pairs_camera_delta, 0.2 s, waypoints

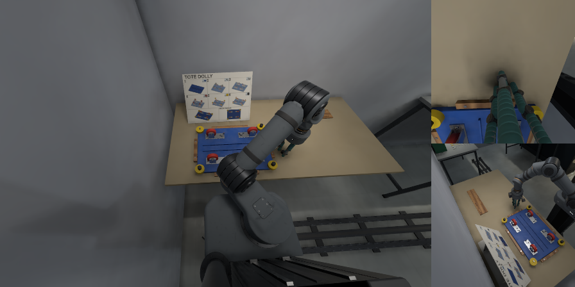R 395 45 837, 0 57 82, 75 55 -38, 35. Base. Camera 732, 0 -56 -83

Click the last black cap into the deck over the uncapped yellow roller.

position x=+0 y=+0 z=+0 rotation rx=+0.4 ry=+0.2 rz=+0.3 grip=-35 | base forward=+0 left=+0 turn_left=+0.0
